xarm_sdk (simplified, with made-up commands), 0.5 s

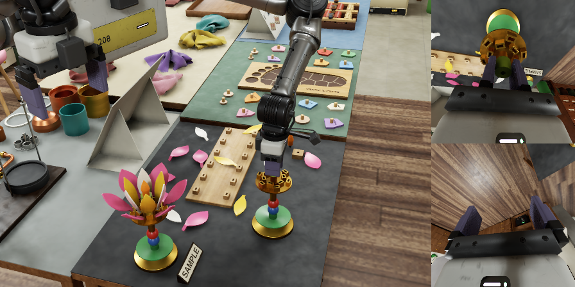R 469 -388 650, 0 0 -100, 0 100 0, 94. L 461 140 208, 0 0 -100, 43 -90 0, 28. Base. Camera 1073 -701 975, -58 60 -55, 74 68 -5
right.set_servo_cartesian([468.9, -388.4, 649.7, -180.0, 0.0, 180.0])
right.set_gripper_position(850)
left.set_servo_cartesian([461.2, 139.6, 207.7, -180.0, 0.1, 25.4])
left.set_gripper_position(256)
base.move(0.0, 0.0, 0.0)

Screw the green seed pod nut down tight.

right.set_servo_cartesian([469.1, -388.2, 649.9, -180.0, 0.0, 180.0])
left.set_servo_cartesian([461.3, 139.7, 207.7, -180.0, 0.1, 13.7])
left.set_gripper_position(156)
base.move(-0.1, -0.2, 0.0)
